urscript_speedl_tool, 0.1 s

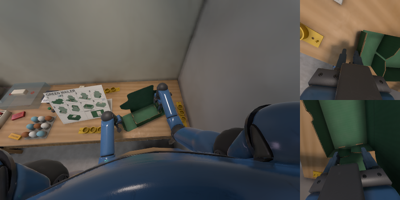R 66 779 433, -9 99 -7, -44 2 90, 70. L -257 809 274, 3 99 14, 90 -9 44, 24. Base. Camera 868, 0 85 53, 100 0 0

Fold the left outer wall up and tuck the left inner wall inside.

speedl(in_tool([0.000, 0.000, 0.000, 0.00, 0.00, 0.00]), a=5) # right
rq_move(63) # right
speedl(in_tool([-0.005, -0.004, 0.034, -0.06, 0.07, -0.01]), a=5) # left
rq_move(136) # left
set_base([0.000, 0.000, 0.00])
